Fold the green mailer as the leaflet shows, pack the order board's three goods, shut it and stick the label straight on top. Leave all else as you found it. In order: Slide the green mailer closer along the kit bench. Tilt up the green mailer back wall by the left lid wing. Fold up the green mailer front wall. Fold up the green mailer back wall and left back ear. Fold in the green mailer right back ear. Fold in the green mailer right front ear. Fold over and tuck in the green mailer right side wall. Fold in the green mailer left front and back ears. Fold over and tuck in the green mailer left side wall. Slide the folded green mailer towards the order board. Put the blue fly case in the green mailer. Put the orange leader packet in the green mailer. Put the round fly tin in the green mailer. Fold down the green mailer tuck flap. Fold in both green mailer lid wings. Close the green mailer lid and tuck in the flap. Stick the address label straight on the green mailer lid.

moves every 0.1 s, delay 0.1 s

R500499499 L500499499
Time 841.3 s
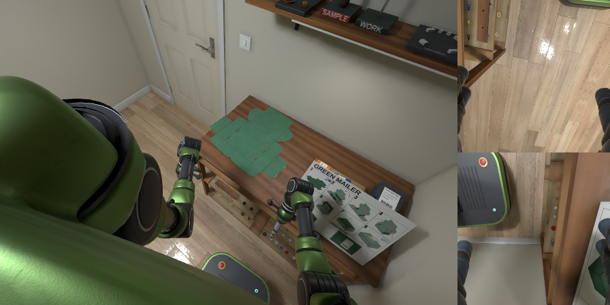C558 R556735308500600500553500585126t500425646i512574647m488574647e556653241 L448735355500600500447500415126t500575645i512426647m488426647e459657286 E533557

B500502500
B500508500
B500517499
B500526499
B500533499
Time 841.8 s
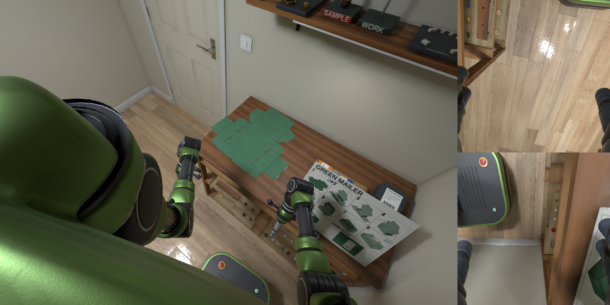C558 R555735308500600500553500585126t500425646i512574647m488574647e555653241 L447735355500600500447500415126t500575645i512426647m488426647e458657287 E533557

B500540499
B500547498
B500552498
B500556498
B500559498
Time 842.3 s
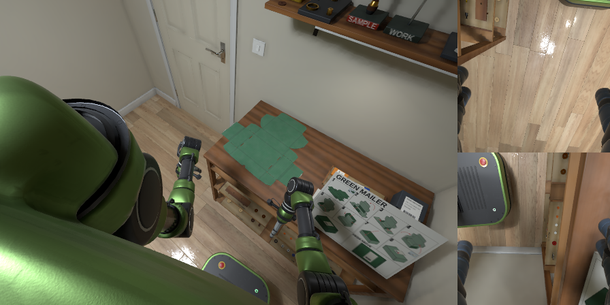C558 R556735308500600500553500585126t500425646i512574647m488574647e558653239 L448735355500600500447500415126t500575645i512426647m488426647e461657285 E533557

B501562497
B501562497
R500500499 B500562498
B500560498
B500558498
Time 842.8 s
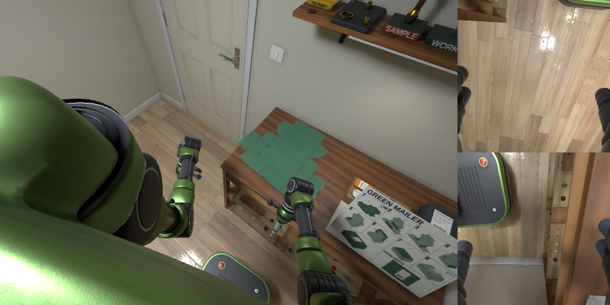C558 R556735308500600500553500585126t500425646i512574647m488574647e559653239 L448736355500600500447500415126t500575645i512426647m488426647e462657284 E533557

B500554498
B500549498
B500543498
B500536499
B500528499
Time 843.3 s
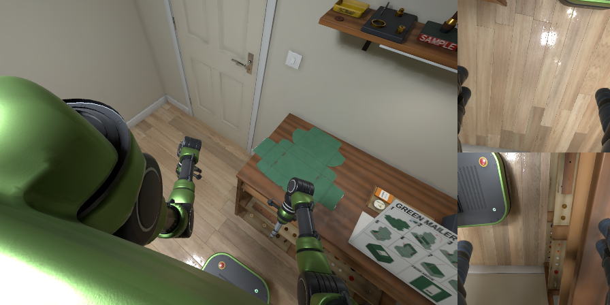C558 R557735307500600500553500585126t500425646i512574647m488574647e559653239 L449736354500600500447500415126t500575645i512426647m488426647e462657284 E533557

B500520499
B500512500
hold
hold
B500500500
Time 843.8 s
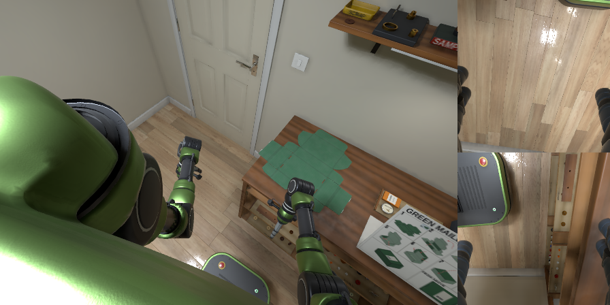C558 R557735307500600500553500585126t500425646i512574647m488574647e557653240 L449735354500600500447500415126t500575645i512426647m488426647e460657285 E533557

Rt500497499i500503499m500503499
Rt500489494i500511494m500511494
Rt500480488i500521488m500521488
Rt500477484i500524484m500524484
Rt500482487i500519487m500519487
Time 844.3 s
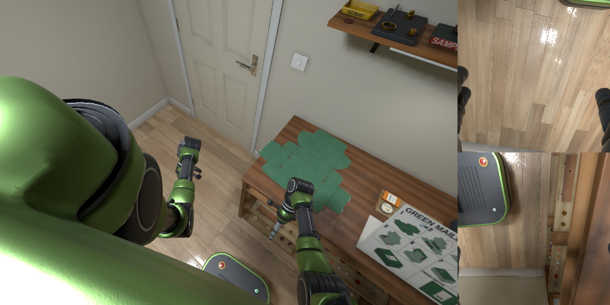C558 R556735308500600500553500585126t500410638i512588639m488588639e556653240 L448736355500600500447500415126t500575645i512426647m488426647e459657286 E533557

Ri500510492m500510492
hold
hold
R505499506506500498500 L508496502505504497500t500498500i500502500m500502500
R510497514513500496500 L517492507510509493500t500490500i500510500m500510500
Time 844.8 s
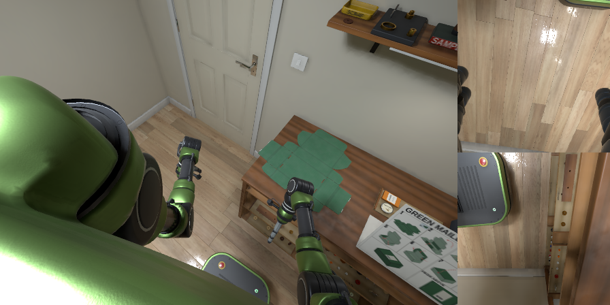C558 R556735308500600500553500585126t500397627i512602629m488602629e556653241 L448735355500600500447500415126t500575645i512426647m488426647e459657286 E533557

R519492525520497492500 L531486512515515488500t500488500i500512500m500512500
R527486534524493490500 L543479516518519483500t500489500i500511500m500511500
R535478543522487487500 L553471521518520480500t500489500i500511500m500511500
R540473547518481485500 L561465524516520477500t500489500i500511500m500511500
R542467550512477483500 L564462526512519477500t500489500i500511500m500511500
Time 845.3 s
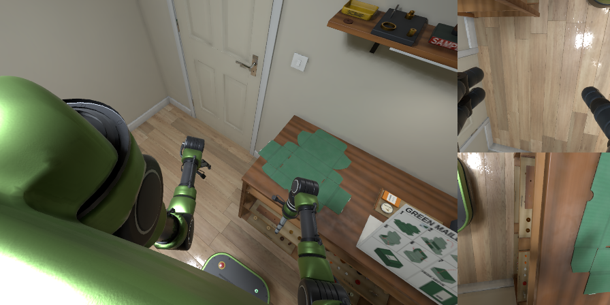C558 R565731321510596527543472585126t500397627i512602629m488602629e556655237 L463728362521596518433528431098t500558646i512443647m488443647e460658279 E533557

R543464550507475482500 L566460526508518476500t500489500i500511500m500511500
R543461550503474481500 L566458526505517477500t500489500i500511500m500511500
R542459548499474481500 L566456524503517477500t500489500i500511500m500511500
R542458547497474481500 L566455524502517477500t500489500i500512500m500512500
R542457546496474480500 L566455523501517477500t500497500i500503500m500503500
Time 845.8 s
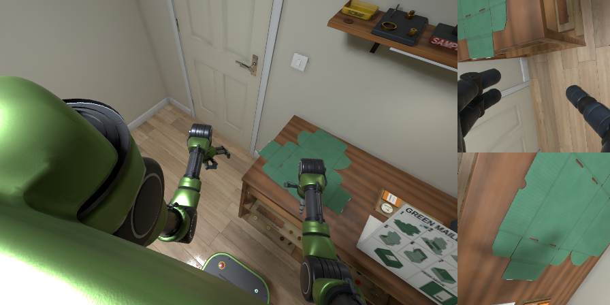C558 R582716342520590540503459591126t500397627i512602629m488602629e559650248 L490712373554582518432555452064t500541646i512460647m488460647e461657283 E533557

R542456545495473480500 L566455523501517478500t500486497i500511498m500511498
R542456545494473480500 L566454523502517478500t500497499i500502499m500502499
R542455545492473480500 L566454523504517478500t500487497i500511498m500511498
R542455544492473480500 L566455522506516478500t500503501i500499501m500499501
R542455543492473480500 L566455522508515478500
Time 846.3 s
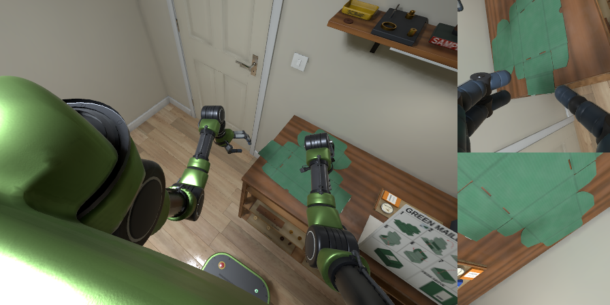C558 R599699361528586542459472587126t500397627i512602629m488602629e562640265 L517694382579562505442576470041t500529644i512471645m488471645e465653299 E533557

R540457540492474481500 L567455522509514478500
R536462535493476483500 L567455522510513478500
R529468528494480486500 L567455522511512478500
R519479518496487491500 L567455521512510478500
L564456520513508479500
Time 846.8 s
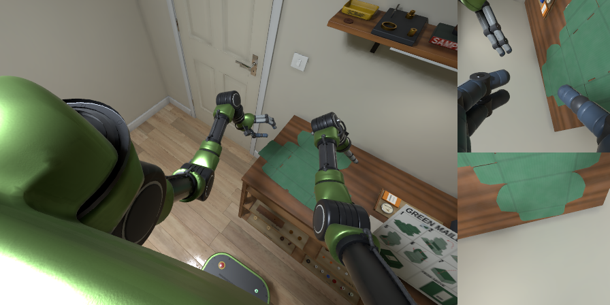C558 R614684376534583544428493569126t500397627i512602629m488602629e565628278 L544676392593536494464593490050t500534645i512467647m488467647e472646312 E533557

L557461518511506482500
L546468514509504486500
L530479509506502491500
hold
hold
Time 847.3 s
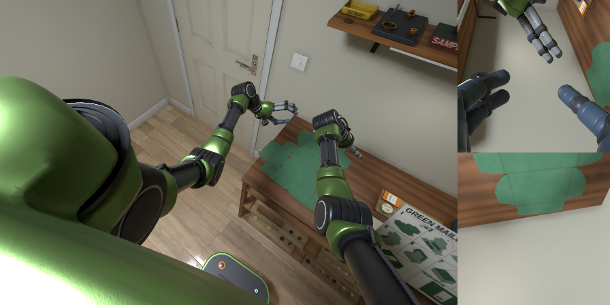C558 R615682378535583544425496566126t500397627i512602629m488602629e566626280 L564663398598517490484599505050t500534645i512467647m488467647e479639322 E533557

L501497499501499499500
hold
hold
L500499499
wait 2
R500498496
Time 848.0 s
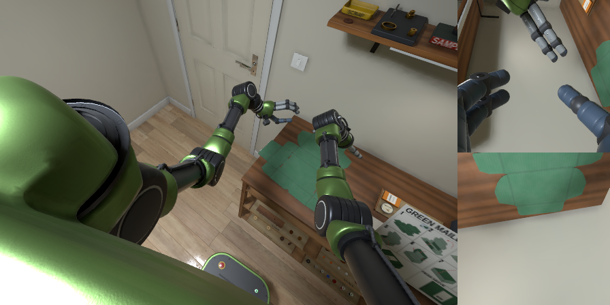C558 R615682378535583544425496566126t500397627i512602629m488602629e566626280 L564662399598515491485599506050t500534645i512467647m488467647e480639322 E533557

hold
R500498496
hold
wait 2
L500500498
R500502498e501500503 L500503498e501501503
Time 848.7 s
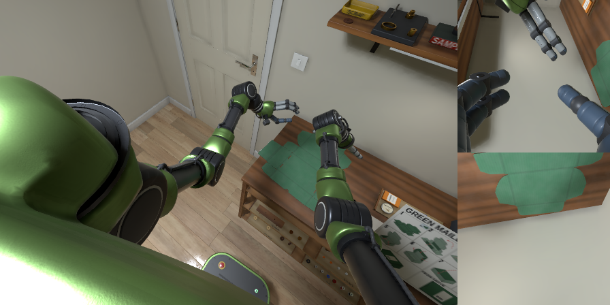C558 R615682377535583544425496566126t500397627i512602629m488602629e566627279 L564662399598515491485599506050t500534645i512467647m488467647e480639322 E533557

R500507498e501505503 L500507498e501506503
R500514498e501511503 L500513498e501512503
R500519498e501517503 L500519498e501518503
R500524499e501520503 L500524498e501522503
R500529498e501522504 L500530498e501524503
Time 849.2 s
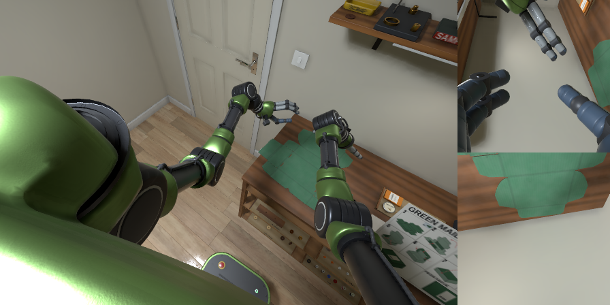C558 R615682377535583544425496567126t500397627i512602629m488602629e566626279 L564662399598515491485599506050t500534645i512467647m488467647e480638322 E533557

R500530498e501522504 L500530498e501524503
R500529498e501522503 L500528498e501524503
R500526498e501523503 L500526498e501524503
R500526498e501523503 L500526498e501524503
R500525498e501523503 L500525499e501524503
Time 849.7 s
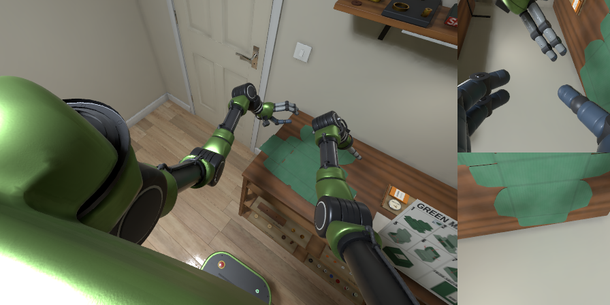C558 R615684377535583544425496567126t500397627i512602629m488602629e566625280 L564664399598515491485599506050t500534645i512467647m488467647e480638322 E533557

R500526498e501523503 L500526499e501524503
R500525498e501523503 L500525499e501524503
R500525498e501523503 L500525498e501524503
R500524498e501523503 L500524498e501524503
R500524498e501523503 L500524498e501524503
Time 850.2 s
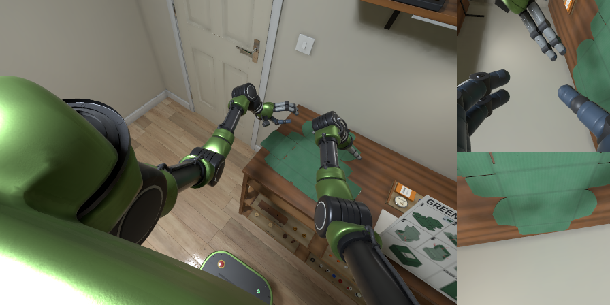C558 R615684377535583544425496567126t500397627i512602629m488602629e566625280 L564664399598515491485599506050t500534645i512467647m488467647e480638322 E533557

R500524498e501523503 L500524498e501524503
R500525498e501523503 L500524499e501524503
R500525499e501523503 L500524499e501524503
R500526499e501524503 L500526499e501525503
R500527499e501524503 L500528498e501526503
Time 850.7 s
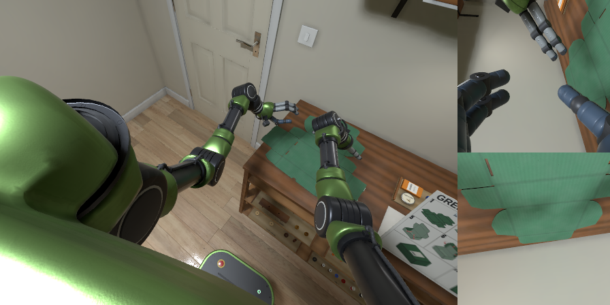C558 R615684378535583544425496567126t500397627i512602629m488602629e566625280 L564663399598515491485599506050t500534645i512467647m488467647e480638322 E533557

R500526498e501525503 L500527498e501526502
R500526498e501525502 L500526498e501526502
R500526498e501525502 L500526498e501526503
R500527498e501525503 L500527498e501526503
R500526498e501525503 L500526499e501526503
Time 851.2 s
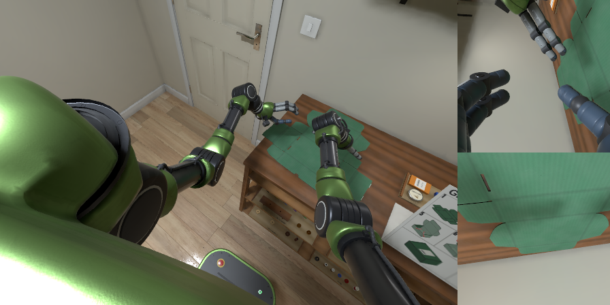C558 R615683378535583544425496566126t500397627i512602629m488602629e566625280 L564664399598515491485599506050t500534645i512467647m488467647e480638322 E533557

R500527498e501525503 L500527499e501526503
R500527498e501525503 L500527499e501526503
R500527498e501525503 L500527498e501526502
R500526498e501525503 L500526498e501526502
R500523498e501525502 L500523498e501525502
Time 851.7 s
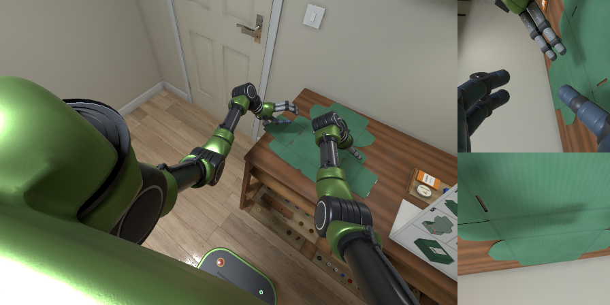C558 R615684377535583544425496567126t500397627i512602629m488602629e566625280 L564664399598515491485599506050t500534645i512467647m488467647e480638322 E533557

R500519498e501525502 L500518499e501524503
R500513499e501518502 L500513499e501518503
hold
hold
R500500498
